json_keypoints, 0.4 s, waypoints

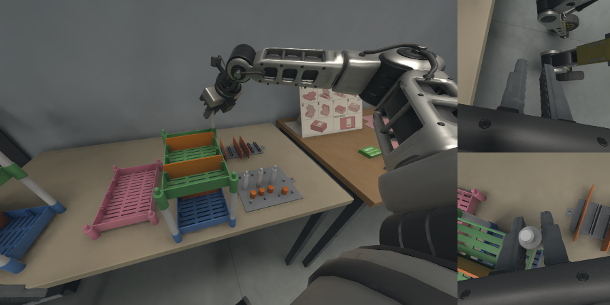R 574 -236 261, 63 16 -76, 26 -97 1, 17. L 298 190 156, -15 -55 -82, -96 27 0, 16. Base. Head -30 37. Camera 115 -44 470, 69 -40 -61, -50 -86 0
{"right": {"points": [498.7, -255.1, 352.1, 569.2, -218.3, 260.4, 578.6, -253.8, 260.7]}, "left": {"points": [315.8, 256.2, 254.1, 280.7, 194.7, 155.6, 315.1, 185.2, 155.7]}, "base": [0.0, 0.0, 0.000], "head": [-0.527, 0.650]}

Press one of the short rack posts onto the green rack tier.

{"right": {"points": [499.5, -255.6, 349.7, 567.8, -213.1, 257.5, 580.0, -259.2, 257.6]}, "left": {"points": [315.9, 256.3, 253.8, 280.8, 194.7, 155.3, 315.2, 185.2, 155.4]}, "base": [0.1, -0.1, 0.000]}
